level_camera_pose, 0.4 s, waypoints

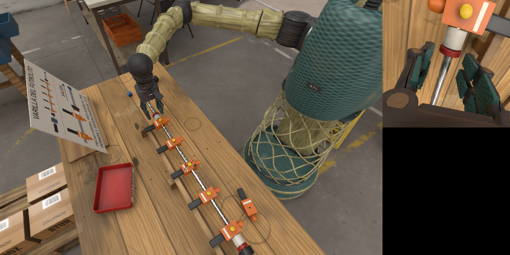R -195 643 591, 0 100 0, -86 0 -51, 48. Base. Camera 734, -4 79 61, 100 4 0
R451661398500600500414500449048 B500500500

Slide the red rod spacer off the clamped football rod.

R452661398501600499414500449008
